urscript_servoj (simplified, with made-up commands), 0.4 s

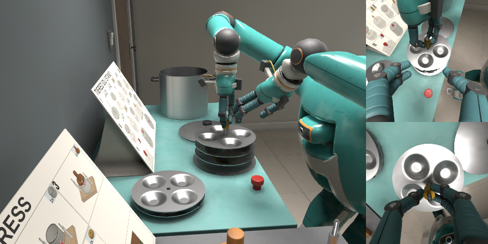R joints 141 58 -91 111 -61 83 20, 416 -67 1016, -1 -1 -100, -52 -85 1, 11, tips 0 -12 145, 12 14 146, -12 16 146. L joints 109 82 -51 134 -70 58 -90, 385 48 1074, 19 -64 -74, -98 -16 -11, 64, tips 0 41 146, 12 -40 147, -12 -40 147. Torso joints 401. Base. Camera 728 761 1356, -20 -91 -36, -98 22 -2
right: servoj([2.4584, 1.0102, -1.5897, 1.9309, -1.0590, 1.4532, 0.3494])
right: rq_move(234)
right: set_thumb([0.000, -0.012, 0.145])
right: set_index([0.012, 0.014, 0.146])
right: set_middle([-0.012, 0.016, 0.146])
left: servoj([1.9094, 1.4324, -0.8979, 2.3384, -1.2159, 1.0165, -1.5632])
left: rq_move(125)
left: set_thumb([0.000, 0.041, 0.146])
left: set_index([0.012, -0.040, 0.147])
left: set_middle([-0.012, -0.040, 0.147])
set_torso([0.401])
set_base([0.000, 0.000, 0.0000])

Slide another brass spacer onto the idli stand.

right: servoj([2.4214, 1.0017, -1.6049, 1.9633, -1.1032, 1.4092, 0.3731])
right: rq_move(255)
right: set_thumb([0.000, -0.001, 0.140])
right: set_index([0.012, 0.006, 0.143])
right: set_middle([-0.012, 0.004, 0.141])
left: servoj([1.9090, 1.4339, -0.8969, 2.3391, -1.2145, 1.0161, -1.5644])
left: set_thumb([0.000, 0.042, 0.146])
left: set_middle([-0.012, -0.041, 0.146])
set_base([0.000, 0.000, 0.0001])
